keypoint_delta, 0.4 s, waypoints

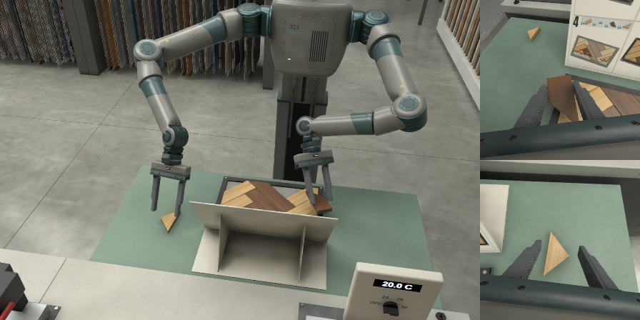R -255 1052 1084, -15 87 -48, -95 0 30, 77. L 285 1022 1108, 17 72 -67, -97 -1 -26, 53. Base. Camera 1953, 0 61 79, 100 0 0

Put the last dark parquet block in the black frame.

R501500500497501499498500502 L398510581557501503531499533 B500500500
